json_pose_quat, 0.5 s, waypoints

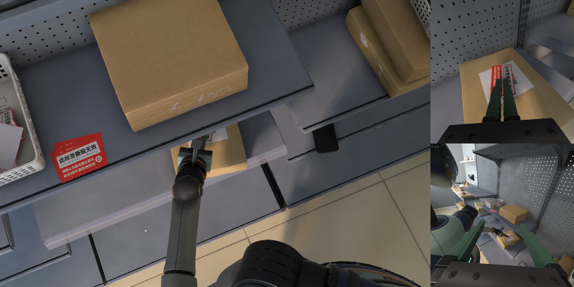R 285 -64 682, -5 98 -21, 100 5 0, 80. L 365 500 82, 80 22 -56, 26 -97 -1, 4. Camera 5 281 1245, 28 14 -95, 39 -92 -2
{"right": {"position": [0.285, -0.064, 0.682], "rotation": [0.457, -0.535, -0.564, -0.431], "gripper": 0.080}, "left": {"position": [0.365, 0.500, 0.082], "rotation": [0.064, -0.875, -0.114, -0.467], "gripper": 0.004}}

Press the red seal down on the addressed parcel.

{"right": {"position": [0.285, -0.063, 0.682]}, "left": {"position": [0.360, 0.499, 0.082], "rotation": [0.063, -0.878, -0.114, -0.460], "gripper": 0.007}}
